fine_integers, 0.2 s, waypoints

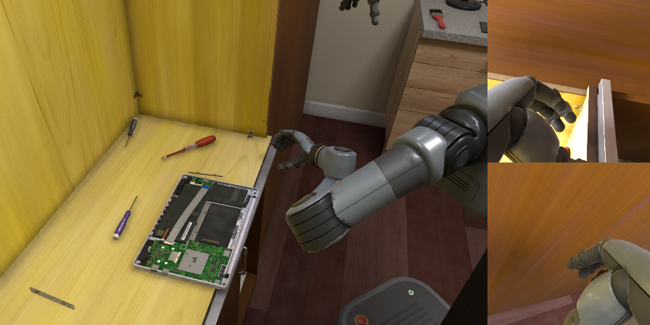R 532 33 1159, 0 0 -100, 100 0 0, 96, tips 17 -13 122, 29 106 124, 6 107 125, -18 107 121. L 474 286 794, 56 50 -67, -82 43 -37, 46, tips 17 -15 124, 26 -78 125, 6 -78 125, -15 -78 121. Camera -317 909 1582, 66 -41 -63, -50 -87 4
53234,3269,115883,22199,22222,-4,9600,1682,-1268,12194,2905,10595,12350,560,10698,12462,-1797,10678,12109,47376,28611,79382,-13412,18706,1081,4615,1678,-1535,12375,2639,-7823,12493,560,-7777,12513,-1535,-7787,12098

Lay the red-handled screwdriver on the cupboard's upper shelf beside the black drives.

53268,3248,115865,22206,22224,-3,9600,1682,-1266,12195,2905,10593,12350,560,10697,12462,-1797,10676,12109,51408,29418,81632,-14931,19133,686,4573,1690,-1545,12377,2604,-7831,12489,560,-7772,12517,-1582,-7801,12102
